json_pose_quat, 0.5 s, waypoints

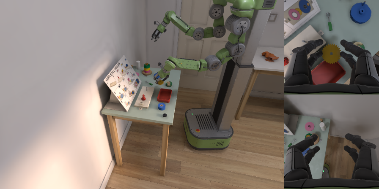R 585 -341 301, 57 -5 -82, -8 -100 0, 70, tips 18 -43 147, 18 43 147, -18 43 147, -18 -43 147. L 563 119 108, 29 -45 -84, -84 -55 1, 43, tips 18 29 147, 18 -29 147, -18 -33 147, -18 32 147. Base. Camera 683 1381 902, 2 -80 -60, -100 0 -3
{"right": {"position": [0.585, -0.341, 0.301], "rotation": [0.012, 0.953, -0.040, 0.301], "gripper": 0.070, "thumb": [0.018, -0.043, 0.147], "index": [0.018, 0.043, 0.147], "middle": [-0.018, 0.043, 0.147], "ring": [-0.018, -0.043, 0.147]}, "left": {"position": [0.563, 0.119, 0.108], "rotation": [0.136, 0.845, -0.457, 0.243], "gripper": 0.043, "thumb": [0.018, 0.029, 0.147], "index": [0.018, -0.029, 0.147], "middle": [-0.018, -0.033, 0.147], "ring": [-0.018, 0.032, 0.147]}, "base": [0.000, 0.000, 0.000]}

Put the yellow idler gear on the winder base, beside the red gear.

{"right": {"position": [0.586, -0.341, 0.300], "index": [0.018, 0.043, 0.146], "middle": [-0.018, 0.043, 0.146], "ring": [-0.018, -0.042, 0.146]}, "left": {"position": [0.620, 0.201, 0.110], "rotation": [0.138, 0.837, -0.472, 0.241], "gripper": 0.044, "thumb": [0.018, 0.030, 0.147], "index": [0.018, -0.030, 0.147], "middle": [-0.018, -0.020, 0.144], "ring": [-0.018, 0.021, 0.145]}}
